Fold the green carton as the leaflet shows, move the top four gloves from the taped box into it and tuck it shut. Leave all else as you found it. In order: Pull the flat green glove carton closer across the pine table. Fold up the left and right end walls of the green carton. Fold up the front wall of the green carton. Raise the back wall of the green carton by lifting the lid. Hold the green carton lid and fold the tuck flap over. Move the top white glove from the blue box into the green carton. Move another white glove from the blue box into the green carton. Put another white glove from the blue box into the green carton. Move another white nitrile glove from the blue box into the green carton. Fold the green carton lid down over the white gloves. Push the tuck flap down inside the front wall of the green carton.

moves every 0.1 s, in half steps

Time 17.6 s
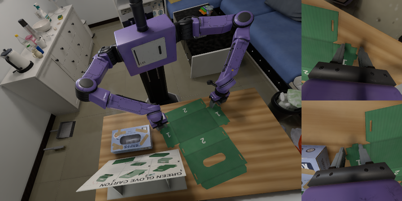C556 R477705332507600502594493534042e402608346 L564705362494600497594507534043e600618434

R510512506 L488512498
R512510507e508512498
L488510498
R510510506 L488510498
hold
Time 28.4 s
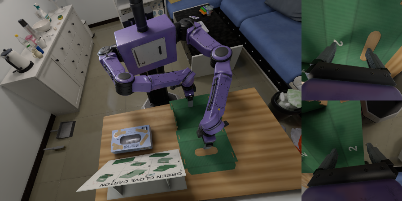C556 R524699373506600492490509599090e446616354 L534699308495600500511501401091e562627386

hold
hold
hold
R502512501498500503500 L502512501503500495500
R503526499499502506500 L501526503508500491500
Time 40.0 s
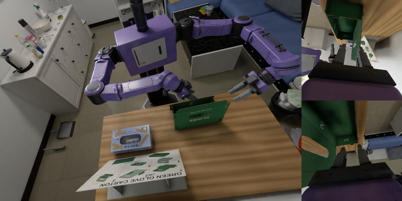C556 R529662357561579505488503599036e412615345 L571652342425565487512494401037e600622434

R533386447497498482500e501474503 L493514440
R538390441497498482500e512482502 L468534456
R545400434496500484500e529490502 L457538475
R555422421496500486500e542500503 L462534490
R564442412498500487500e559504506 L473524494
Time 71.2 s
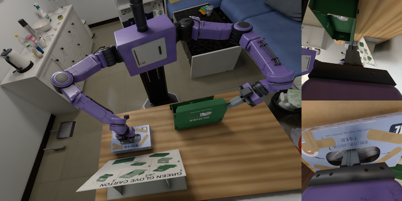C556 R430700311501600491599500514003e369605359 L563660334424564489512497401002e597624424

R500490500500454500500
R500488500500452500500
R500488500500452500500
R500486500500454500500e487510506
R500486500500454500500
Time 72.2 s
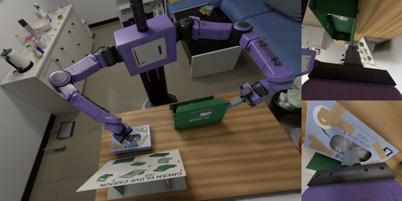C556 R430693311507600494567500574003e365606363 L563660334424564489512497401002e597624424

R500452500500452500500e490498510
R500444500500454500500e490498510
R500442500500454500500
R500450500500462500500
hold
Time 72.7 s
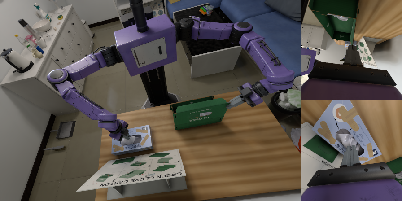C556 R430681311509600497534500594003e362605365 L563660334424564489512497401002e597624424

R500490500
R500498500502498501500
hold
hold
hold
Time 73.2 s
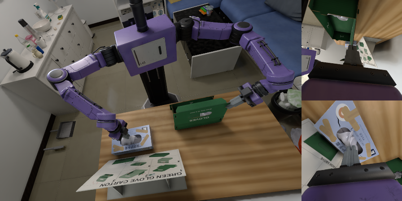C556 R430679311509600498530500595003e362605365 L563660334424564489512497401002e597624424

hold
R500454500499500497500
R503408502497502494500
R516376512496508491500e483472525
R535382527497516489500
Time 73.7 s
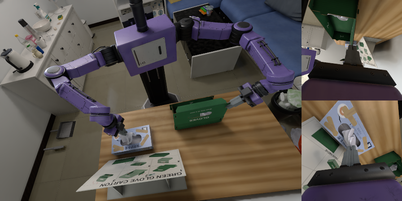C556 R431664313512599495533500594003e360602368 L563660334424564489512497401002e597624424

R563414547498526487500
R584450562498536487500
R599478573499542486500
R601492576499544486500e531466490
R603498577499544486500e538464485
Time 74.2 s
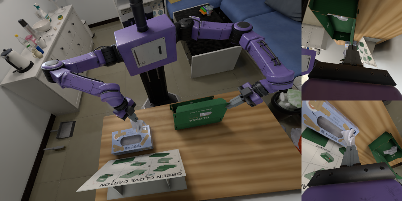C556 R451655326520597488559498581003e364594369 L563660334424564489512497401002e597624424

R603498577501544487500
R604498576500544484500
R604498576500544484500
R610498570500544484500e590440487
R615498561502544485500e608440488
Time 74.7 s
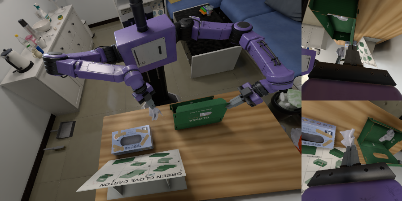C556 R472655341524595481580492559003e379581365 L563660334424564489512497401002e597624424

R624500545503542486500e624448488
R633502530504540484500e634458491
R638504517507536483500e635474494
R636512508507534483500e633490498
R624534502506530485500e627506496
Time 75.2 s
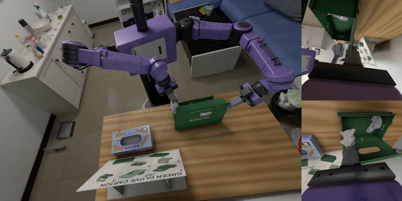C556 R503656347527593476594480529003e408573363 L563660334424564489512497401002e597624424

R605564498505526487500e616520495
R569596496503518490500e594534489
R534618497e572542483
R508630493e557548482
R499632495e554550482
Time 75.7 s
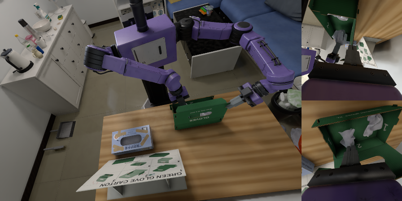C556 R515679346529592475595476519003e428580360 L563660334424564489512497401002e597624424

R496620495e547550486
R497600498
R498574499
R498550499
R499526497500500500500
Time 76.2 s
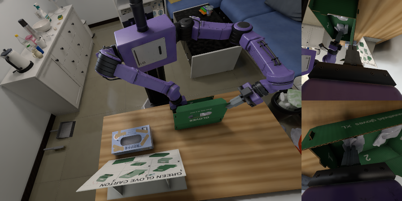C556 R514697345529592475595475519003e437588358 L563660334424564489512497401002e597624424

hold
hold
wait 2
R500500500500500500540
R500496500500500500540
R499486502500500500534
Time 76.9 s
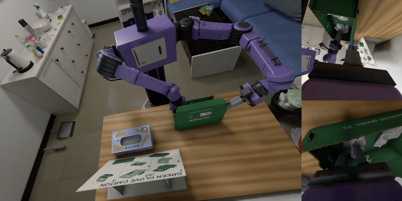C556 R514698345529592475595475519042e437589358 L563660334424564489512497401002e597624424

R499450506
R496412511e460454509
R484388512e440442512
R465388512502500501500e426442513
R433412508e411448514
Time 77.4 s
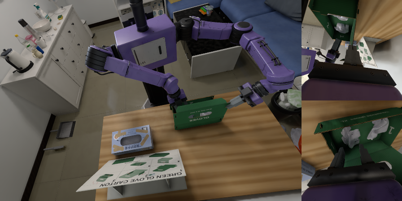C556 R512680347529592475595475519046e428579360 L563660334424564489512497401002e597624424

R406442504502500504500e397460510
R384470498504502505500e389474508
R376486491503502506500e386486506
R374498483505502507500e386498506
R375504472504502509500e389508508
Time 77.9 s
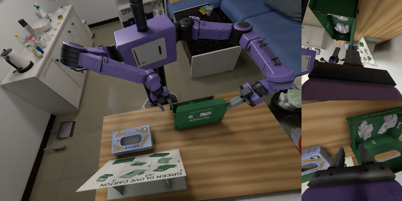C556 R488672346527594477596477518046e404573363 L563660334424564489512497401002e597624424

R381510458505504512500e397518508
R386514442504504514500e408526507
R391518433504504514500e420530507
R392520427504506514500e429530508
R394520423503506515500e439530506
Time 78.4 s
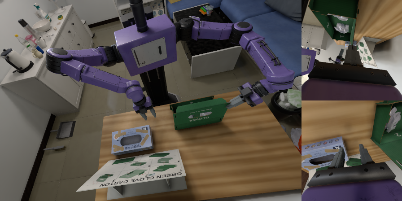C556 R462675335518596479598485515046e383579365 L563660334424564489512497401002e597624424

R394520423504506516500e446532506
R394518423504506516500e452530507
R396518424504506516500e459528507
R405518432503504515500e469524505
R416516441502504513500e477520503
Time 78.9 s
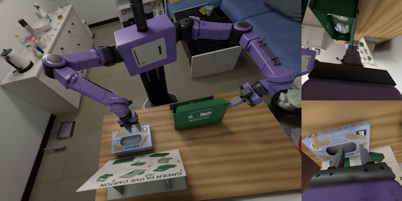C556 R440679318507598482599495511046e372586366 L563660334424564489512497401002e597624424

R436512454501504510500e483516502
R453508466e490510501
R474506481500502504500e496506500
R487502490e500502500
hold
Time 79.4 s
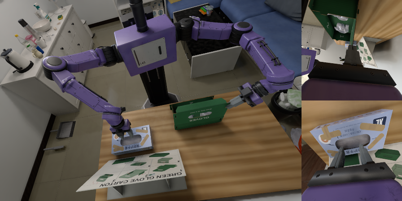C556 R430681312502598482600499509046e370588367 L563660334424564489512497401002e597625424

hold
hold
R505536496506494501500
R509570492511490501500
R507588492515492502500
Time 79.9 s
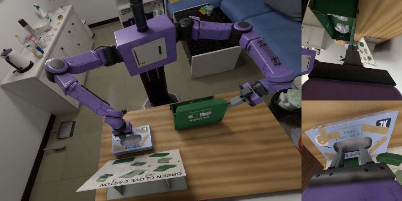C556 R431688311501599487599500512046e372590364 L563660334424564489512497401002e597625424

R506582494513496501500e526540462
R501566498
R500550500
R500532500
R500518500
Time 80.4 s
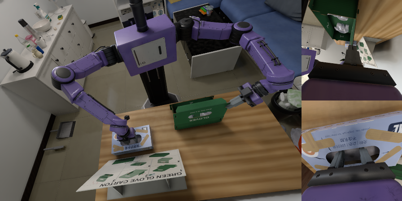C556 R431700310501600492599500513046e377596357 L563660334424564489512497401002e597624424

R500508500
hold
hold
hold
R500500500500500500490
R500500500500500500490
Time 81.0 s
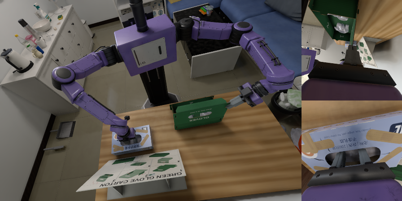C556 R431701310501600491599500513036e377597357 L563660334424564489512497401002e597624424

R500500500500500500490
R500500500500500500490
R500500500500500500490
R500500500500500500490
R500502500500500500490
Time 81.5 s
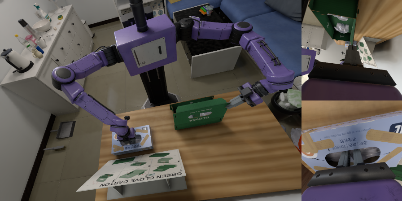C556 R431701310501600491599500513011e377597357 L563660334424564489512497401002e597624424

R500502500500500500492
R500500500500500500495
hold
hold
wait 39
R500500500500492500500
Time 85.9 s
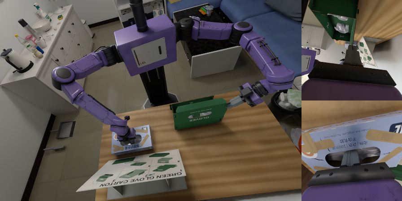C556 R431701310501600491599500513003e377597357 L563660334424564489512497401002e597624424

R500496500500476500500
R500494500500462500500
R500490500500454500500e480512507
R500488500500452500500e480514507
R499488502500454500500e480512507
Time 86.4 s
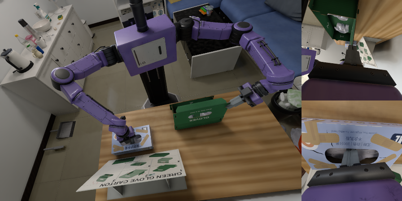C556 R431699310504600492592500539003e374599358 L563660334424564489512497401002e597624424

R500486500500454500500e483510506
R500484500500454500500e484508507
R500480500500454500500e484508507
R500478500500454500500
R500472500500452500500
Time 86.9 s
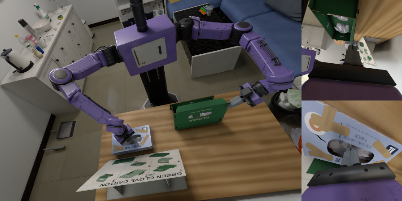C556 R431696310506600494575500566003e370600360 L563660334424564489512497401002e597624424

R500468500500452500500
R500458500500454500500
R500450500500454500500
R500444500500454500500
R500440500500454500500e486496513
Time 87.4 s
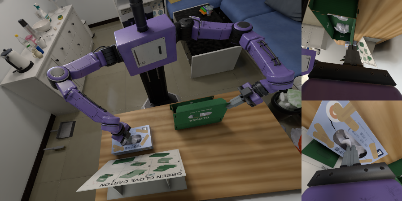C556 R431686310508600496542500591003e367599363 L563660334424564489512497401002e597624424

R500450500499462502500
R500470500
R500488500500492500500
hold
hold
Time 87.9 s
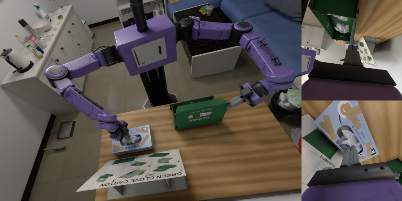C556 R431679310509600498527500596003e366599364 L563660334424564489512497401002e597624424

hold
hold
R500456500499500497500
R502412501499500495500
R513382510498506492500e483470530
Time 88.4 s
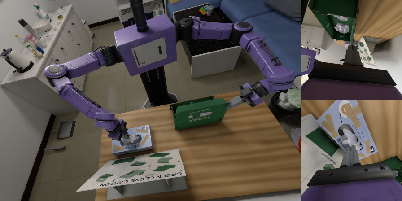C556 R431673310510599497527500596003e364597366 L563660334424564489512497401002e597624424

R530386524499514490500e490470526
R554414542500524488500e498470520
R575446559500534488500e506466513
R586474567500540488500e515464506
R590490572500542488500e524462502
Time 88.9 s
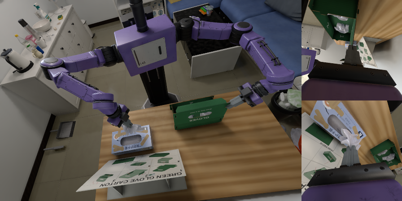C556 R443655319518598492545499589003e365590370 L563660334424564489512497401002e597624424

R592496573501542487500e533460498
R592498573499542486500e540456498
R591498570499542486500e551450499
R591498570499544486500e562444501
R595498571501544487500e577440502
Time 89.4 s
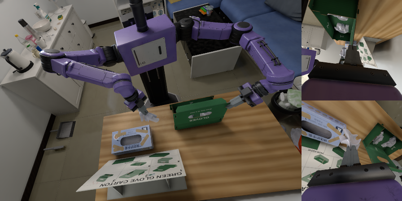C556 R464655335523596484571494570003e375579370 L563660334424564489512497401002e597624424

R599498568501542487500e591436506
R608500562501540487500e609440507
R616502550502536488500e621448507
R625502535502532488500e630464503
R630502519504528489500
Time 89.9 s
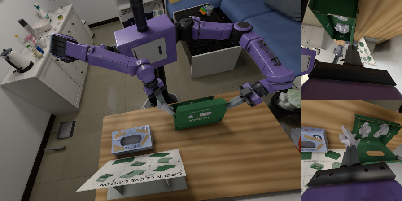C556 R488655347525594477588487545003e399566371 L563660334424564489512497401002e597625424

R632502511504526489500
R632504506507524488500e624506502
R632506506504522489500e618516503
R630512505504522489500e614526505
R614538505503520490500e609534507
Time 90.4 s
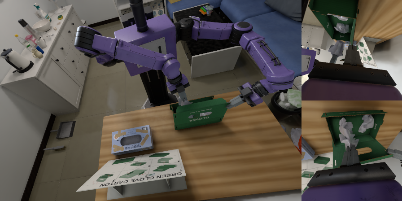C556 R514656348527593476594480529003e427567371 L563660334424564489512497401002e597624424

R595566503503516490500
R558598499502510492500
R528616495
R506626494e555550492
R499626495e543562476
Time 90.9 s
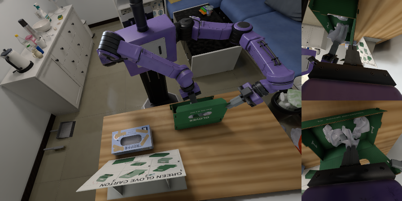C556 R529676348529592475595475519003e446577371 L563660334424564489512497401002e597624424

R498616496500500500500e529570466
R498598496e517570462
R498572496e508556470
R497548498e503540479
R498526499
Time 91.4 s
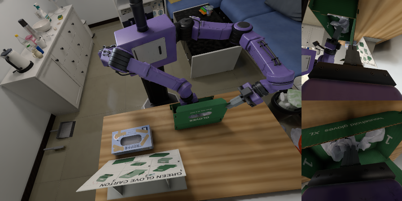C556 R529697347529593475595476519003e450591364 L563660334424564489512497401002e597624424

hold
hold
hold
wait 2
R500496500500500500540
R500486500500500500540e485500489
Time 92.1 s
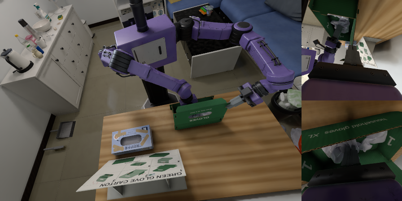C556 R529698347529592475595476519005e450592364 L563660334424564489512497401002e597624424

R500448504500500500540e469486485
R497410510500500500510e455462490
R481386512
R461386512
R430414506502500501500
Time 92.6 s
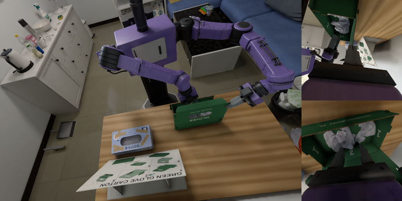C556 R526680349529592475595475519046e440583363 L563660334424564489512497401002e597624424

R399444500502500504500
R378474495
R369488492502500504500e392464500
R369496492502500504500e388478498
R368498489504502505500e384486501
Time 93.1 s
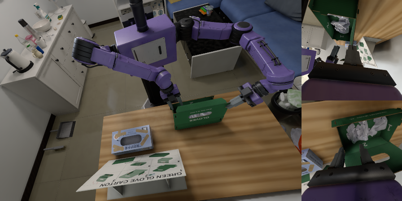C556 R501672348528593476595476519046e417572364 L563660334424564489512497401002e597624424

R369502480503502506500e385494503
R371504472504502509500e386504506
R376510455503502511500e392518503
R381514441504502514500e402526502
R388518429504502514500e414532501
